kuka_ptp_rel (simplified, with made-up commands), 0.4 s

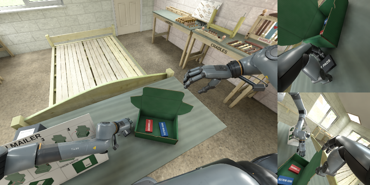R joints -26 65 41 122 128 -75 -53, 399 -341 1150, 17 38 -91, 37 83 41, 60, tips 16 8 123, 27 85 125, 6 85 124, -16 85 121. L joints 47 42 -97 102 8 -31 43, 448 -12 799, 18 8 -98, -40 92 0, 62, tips 17 -8 124, 27 -86 125, 6 -86 125, -16 -87 121. Torso joints 753. Base. Head -15 48. Camera 126 -20 1507, 65 -17 -74, -26 -97 0

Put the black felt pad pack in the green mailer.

R: GRIP(60.3)
L: GRIP(49.7)
L: SET_thumb({thumb_x 0.0, thumb_y -6.6, thumb_z 0.0})
L: SET_index({index_x -0.3, index_y 5.8, index_z 0.0})
L: SET_middle({middle_x 0.0, middle_y 7.8, middle_z 0.1})
L: SET_ring({ring_x 0.6, ring_y 7.2, ring_z 0.0})
